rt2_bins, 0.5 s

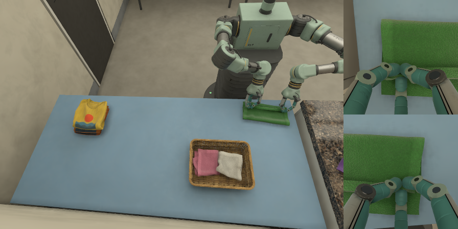R 447 -34 839, 47 -5 -88, -50 -84 -22, 4, tips 0 -7 147, 9 6 147, -10 7 146. L 468 160 839, 47 -6 -88, 35 -91 25, 1, tips 0 7 147, 6 -5 147, -11 -5 145. Base. Camera 1088 -409 1835, -49 -10 -87, -8 99 -7

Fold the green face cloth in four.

0 119 128 119 127 126 126 177 128 128 128 128 128 128 128 128 128 122 128 120 130 125 124 179 128 128 128 128 128 128 128 128 128 128 128 128
